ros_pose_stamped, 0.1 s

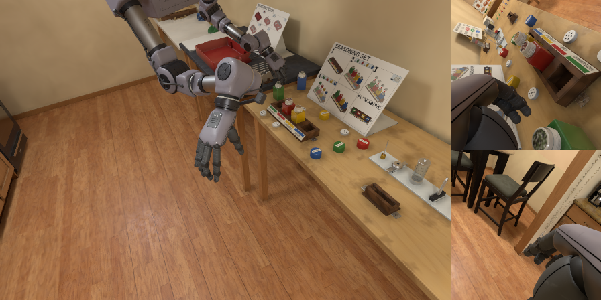R 576 -420 323, 13 -4 -99, -2 -100 3, 96, tips 15 -12 123, 26 105 124, 5 106 125, -16 106 122, -40 102 103. L 271 397 116, 14 26 -96, -88 47 0, 68, tips 15 -5 124, 24 -88 125, 5 -88 125, -11 -40 66, -27 -38 59. Base. Camera 935 -798 809, -53 55 -64, 79 60 -13
right_pose: {position: {x: 0.5761, y: -0.4199, z: 0.3233}, orientation: {x: 0.998, y: -0.011, z: 0.066, w: 0.018}}
right_gripper: {position: 0.0960}
right_thumb: {thumb_x: 0.0150, thumb_y: -0.0120, thumb_z: 0.1231}
right_index: {index_x: 0.0259, index_y: 0.1054, index_z: 0.1244}
right_middle: {middle_x: 0.0050, middle_y: 0.1063, middle_z: 0.1253}
right_ring: {ring_x: -0.0161, ring_y: 0.1062, ring_z: 0.1217}
right_little: {little_x: -0.0397, little_y: 0.1020, little_z: 0.1032}
left_pose: {position: {x: 0.2714, y: 0.3967, z: 0.1159}, orientation: {x: -0.511, y: 0.847, z: 0.077, w: 0.128}}
left_gripper: {position: 0.0683}
left_thumb: {thumb_x: 0.0148, thumb_y: -0.0050, thumb_z: 0.1245}
left_index: {index_x: 0.0243, index_y: -0.0882, index_z: 0.1254}
left_middle: {middle_x: 0.0050, middle_y: -0.0883, middle_z: 0.1255}
left_ring: {ring_x: -0.0113, ring_y: -0.0404, ring_z: 0.0663}
left_little: {little_x: -0.0271, little_y: -0.0380, little_z: 0.0591}
base: {forward: 0.0000, left: 0.0000, turn_left: 0.000}

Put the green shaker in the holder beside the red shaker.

right_pose: {position: {x: 0.5760, y: -0.4201, z: 0.3235}, orientation: {x: 0.998, y: -0.011, z: 0.066, w: 0.017}}
left_pose: {position: {x: 0.2723, y: 0.3973, z: 0.1089}, orientation: {x: -0.511, y: 0.847, z: 0.077, w: 0.128}}
left_gripper: {position: 0.0658}
left_thumb: {thumb_x: 0.0148, thumb_y: -0.0070, thumb_z: 0.1245}
left_index: {index_x: 0.0243, index_y: -0.0861, index_z: 0.1254}
left_middle: {middle_x: 0.0050, middle_y: -0.0863, middle_z: 0.1255}
left_ring: {ring_x: -0.0113, ring_y: -0.0404, ring_z: 0.0664}
left_little: {little_x: -0.0272, little_y: -0.0380, little_z: 0.0591}
